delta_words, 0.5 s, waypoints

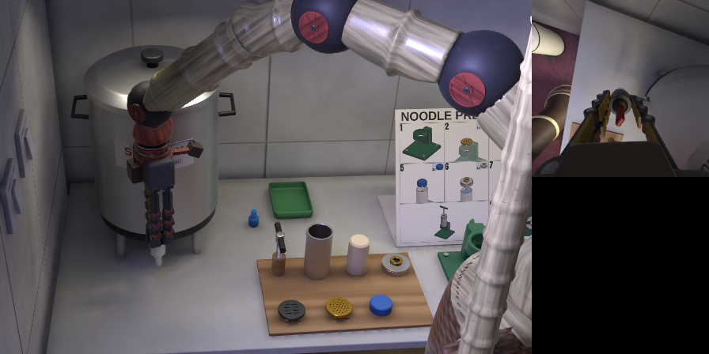R -169 1036 1293, 0 100 0, -43 0 90, 40. Camera 1199, 2 57 82, 100 -4 0

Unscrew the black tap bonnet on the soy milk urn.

R left 1 up 4 tipaway 0 open 11
